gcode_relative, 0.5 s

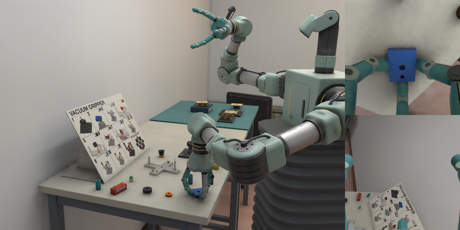R 423 -219 561, 82 57 -7, 58 -81 12, 142, tips 0 -82 147, 71 41 147, -71 41 147. L 451 79 14, 0 1 -100, -74 -67 0, 35, tips 0 28 146, 25 -15 146, -17 -10 145. Base. Camera 589 1095 538, -4 -97 -24, -100 4 1

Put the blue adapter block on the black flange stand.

T2 G91 G1 X4.4 Y-0.2 Z34.4 A-0.1 B0.2 C26.0 S20.2
